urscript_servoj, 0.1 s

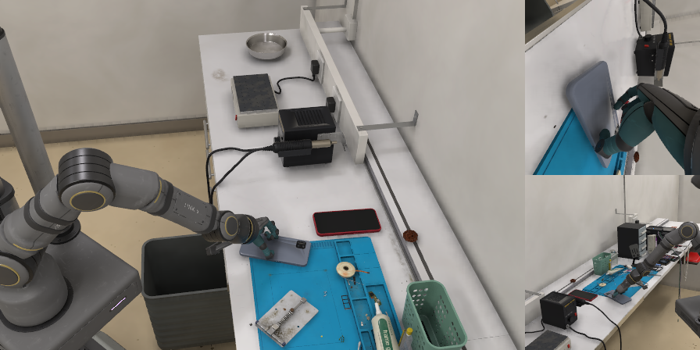R joints -33 37 20 106 -63 -12 -14, 364 443 14, 54 23 -81, -40 92 -1, 25, tips 12 14 92, 13 65 93, 5 38 53. Torso joints 439. Camera 830 -242 1005, -44 59 -68, 80 60 0
servoj([-0.5808, 0.6390, 0.3476, 1.8580, -1.0989, -0.2175, -0.2482])
rq_move(177)
set_thumb([0.012, 0.014, 0.092])
set_index([0.013, 0.065, 0.093])
set_middle([0.005, 0.038, 0.053])
set_torso([0.439])

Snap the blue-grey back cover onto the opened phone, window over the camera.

servoj([-0.5073, 0.6048, 0.4317, 1.8714, -1.2119, -0.1745, -0.1518])
rq_move(106)
set_thumb([0.013, -0.005, 0.104])
set_index([0.013, 0.085, 0.105])
set_middle([0.005, 0.037, 0.060])
